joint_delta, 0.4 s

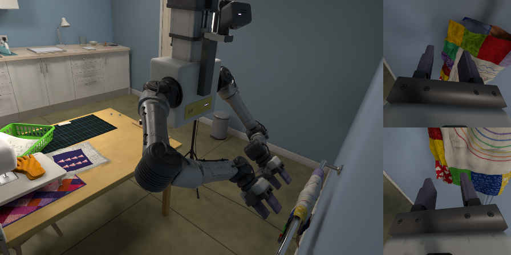R joints 80 46 -108 119 10 -69 8, 561 -190 363, 85 1 -53, 53 1 85, 45. L joints 39 18 -65 111 -10 -88 157, 534 25 336, 85 1 -53, 53 0 85, 46. Torso joints 591. Base. Camera 668 -842 946, -52 72 -46, 78 62 9

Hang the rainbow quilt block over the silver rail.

R504527494544517486495528 L460496544546504467455528 B500500500
